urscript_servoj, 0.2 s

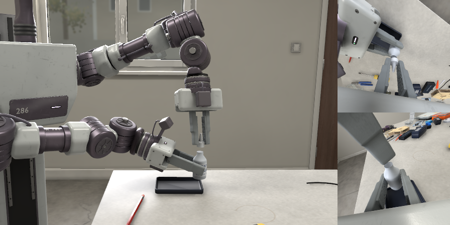R joints 70 10 -92 97 -3 -55 -97, 617 180 48, 77 54 -34, 57 -82 0, 31. L joints 117 30 -113 89 -67 17 118, 610 173 106, 22 -15 -96, 54 84 -1, 17. Torso joints 539. Camera 1069 -436 311, -67 72 -16, 73 68 1
servoj([1.2227, 0.1709, -1.6116, 1.7000, -0.0446, -0.9578, -1.7016]) # right
rq_move(178) # right
servoj([2.0370, 0.5264, -1.9746, 1.5463, -1.1653, 0.2887, 2.0627]) # left
rq_move(213) # left
set_torso([0.539])

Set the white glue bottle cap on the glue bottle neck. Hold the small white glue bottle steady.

servoj([1.2229, 0.1687, -1.6119, 1.6973, -0.0439, -0.9566, -1.7019]) # right
rq_move(193) # right
servoj([2.0366, 0.5247, -1.9744, 1.5449, -1.1654, 0.2886, 2.0628]) # left
rq_move(254) # left
